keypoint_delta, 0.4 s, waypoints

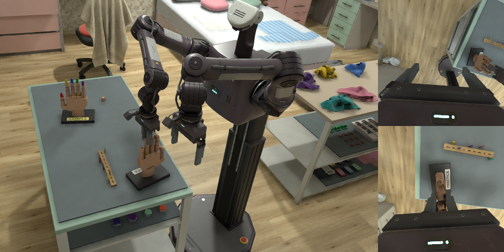R -85 912 1134, -1 100 -1, -62 0 78, 23. L 61 711 846, 0 100 0, -62 0 79, 110. Base. Camera 1978, 6 59 81, 99 -10 0

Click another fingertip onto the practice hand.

R499509499486499520515499484 L497501498501501500501501500 B500500500
